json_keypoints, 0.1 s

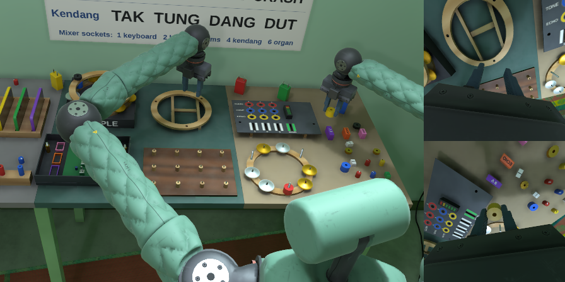R 899 -118 136, 1 0 -100, -53 -85 0, 30. L 877 380 156, 0 0 -100, -41 -91 0, 44. Base. Camera -487 272 1166, 74 1 -67, 10 -99 10
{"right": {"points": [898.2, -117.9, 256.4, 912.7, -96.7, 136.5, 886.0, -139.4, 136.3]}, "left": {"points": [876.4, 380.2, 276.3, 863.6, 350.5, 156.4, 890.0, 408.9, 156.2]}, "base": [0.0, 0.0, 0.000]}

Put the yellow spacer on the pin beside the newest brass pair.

{"right": {"points": [852.4, -85.5, 255.8, 863.1, -66.5, 135.9, 841.9, -103.3, 135.7]}, "base": [0.0, 0.0, -0.001]}
